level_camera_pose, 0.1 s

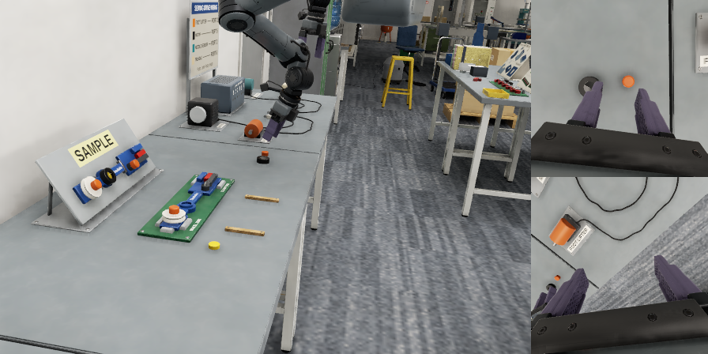R 179 202 1983, -9 100 0, 71 6 70, 94. L 44 427 1619, -36 92 16, 39 0 92, 47. Base. Camera 508, 2 33 94, 100 -6 0
R545550746491600500571506570094 L511607655464592516539500592047 B500500500

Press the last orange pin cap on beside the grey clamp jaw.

L511611659463591518542500591047
